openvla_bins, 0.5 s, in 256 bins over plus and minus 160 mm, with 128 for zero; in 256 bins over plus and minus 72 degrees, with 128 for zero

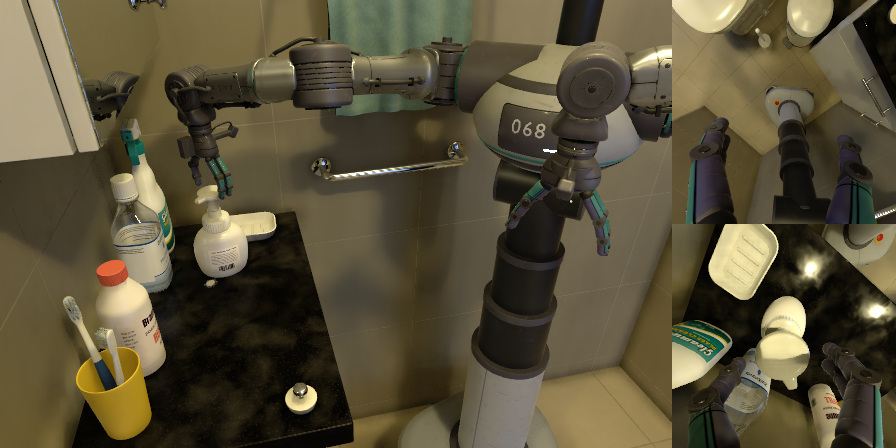R -218 -66 846, 4 85 52, 77 31 -56, 62, tips 0 -37 96, 8 37 97, -8 36 97. L 250 9 552, 4 85 52, -84 -26 48, 83, tips 0 50 96, 8 -49 97, -8 -49 97. Camera 555, -4 -85 -52

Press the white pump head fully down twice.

179 99 119 128 128 128 197 128 128 128 128 128 128 128 128 128 128 128 128 128 128 128 255 128 128 128 128 128 128 128 128 128
